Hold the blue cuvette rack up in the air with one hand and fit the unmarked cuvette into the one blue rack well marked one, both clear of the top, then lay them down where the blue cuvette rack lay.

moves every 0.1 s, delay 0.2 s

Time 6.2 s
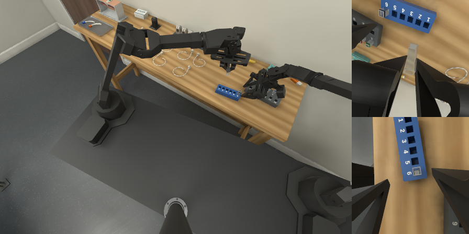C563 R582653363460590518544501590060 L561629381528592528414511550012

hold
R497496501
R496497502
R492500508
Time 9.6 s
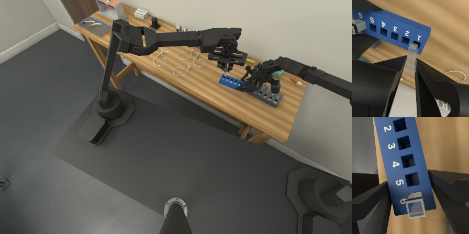C563 R578647368460590517548505588045 L560631381528592525414512550012

L500481503
L502486505501500496500
L504492506501501498500
L503498507501501499500
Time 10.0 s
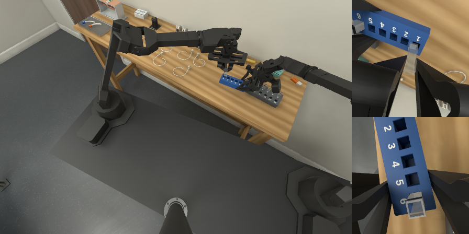C563 R578646368460590517548504588045 L560631381528592525414513550012

L501503507
L500503507500500499500
hold
L498492508501500498500
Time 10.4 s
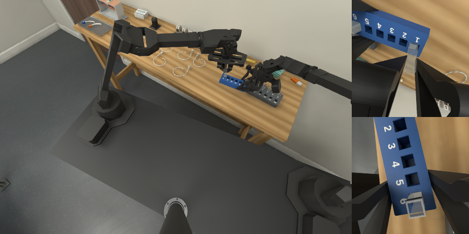C563 R578646368460590517548504588045 L560633381528593525415512551012

L498485510503500497500
L500486508508499499500
L503488504513498500500
L505490498516498501500
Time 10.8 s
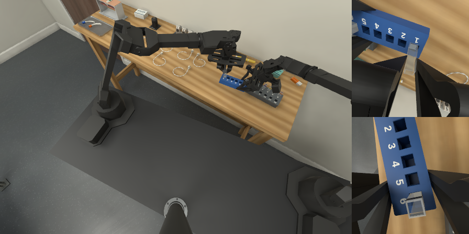C563 R578646368460590517548504588045 L560634382528592526415511552012

L506492496517499502500
R500475508 L506492495514500502500
L506492496511500501500
L505491496
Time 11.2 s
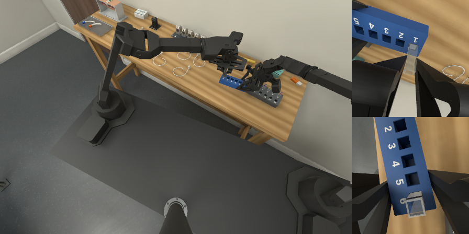C563 R578646368460590517548504588045 L560634382524588540414500551012

hold
hold
L503488497501500495500
L502489497501500494500
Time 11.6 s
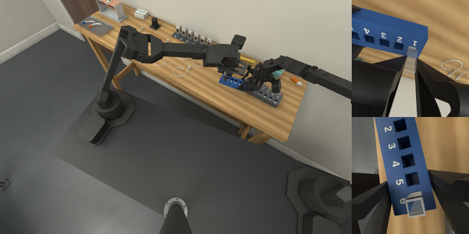C563 R578646368460590517548504588045 L560635381522586546414495551012

L502496497501501495500
L502500497501501497500
L502497498500501498500
hold
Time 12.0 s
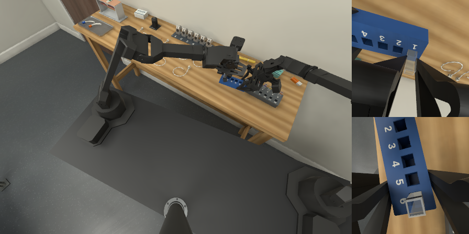C563 R578646368460590517548504588045 L560637381523585546414496550012

hold
L501494498500500498514
hold
hold
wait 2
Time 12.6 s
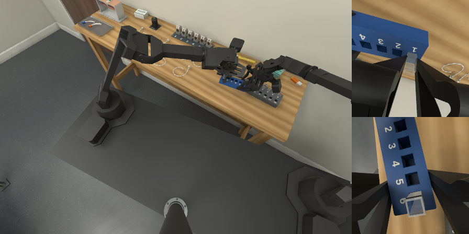C563 R578646368460590517548504588045 L561638381524585547414496551012

L502492498
R500478508 L502489498500500498506
R501496506504500502500 L501473501501500496500
R502516504503500503500 L499455505501500495512
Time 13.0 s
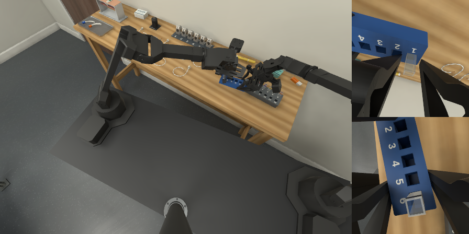C563 R578646368460590517548504588045 L560638381523585546414496551032

R503534502502500503500 L491446509
R503545501501501503500 L483441513501500494512
R503539502502501504500 L474448518
R502530502 L468461521500499496510
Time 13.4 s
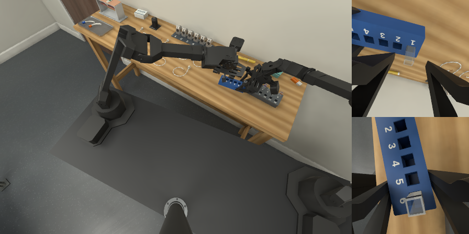C563 R578653368459589518546504589045 L559633381523585546414496551055

R501519503 L469470519
R501511504 L475475516
R501503504 L484478510501500496500
L491481505
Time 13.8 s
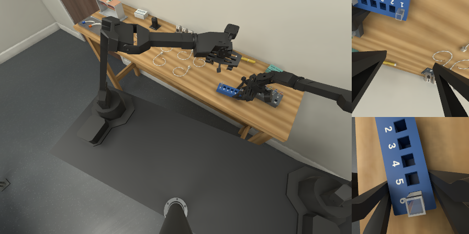C563 R579665367457588518546504589045 L550626387523586546414496551066

L496482503
hold
R501496503501501501513
hold
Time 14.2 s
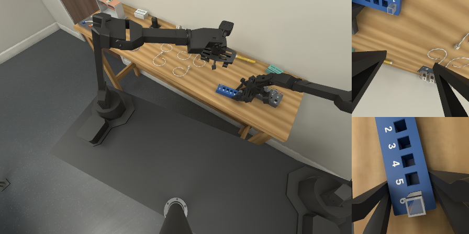C563 R579666368456588519547504588045 L547625388524586546414496551066

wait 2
R502492504502500501500
R501473507504500501500
R502452509506501501500
R505435509
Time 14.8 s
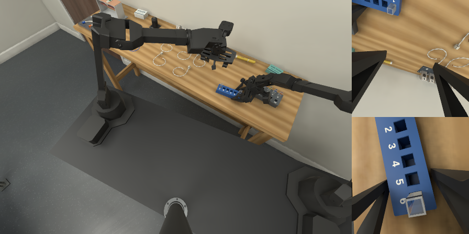C563 R579666368456588519547504588058 L547625388524586546414496551066

R510425507507501501508
R518430500506500501500
R526439493504500500500
R529449489
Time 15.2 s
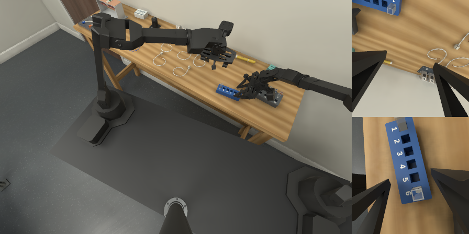C563 R580654367456588519547504588065 L547625388524586546414496551066

R529459486502501501500
R521469490
hold
hold
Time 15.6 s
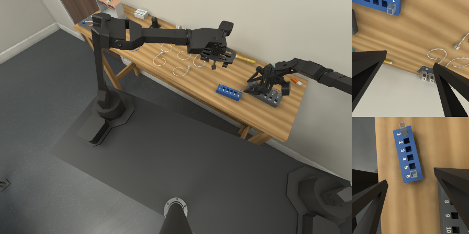C563 R587643364456588520546503589066 L547625388524586546414496551066

hold
hold
hold
hold
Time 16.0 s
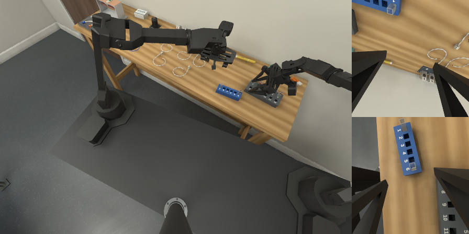C563 R590641362456588519547504588066 L547625388524586546414496551066

hold
hold
hold
hold
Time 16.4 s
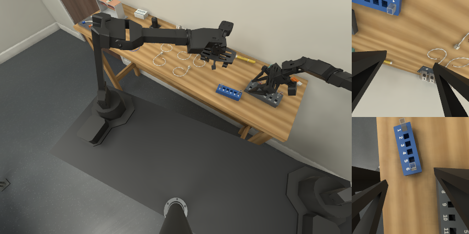C563 R590641362456588519547504588066 L547625388524586546414496551066

hold
hold
hold
hold
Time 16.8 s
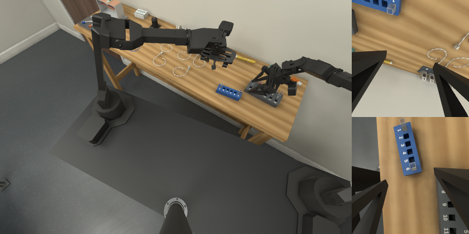C563 R590641362456588519547504588066 L547625388524586546414496551066

done
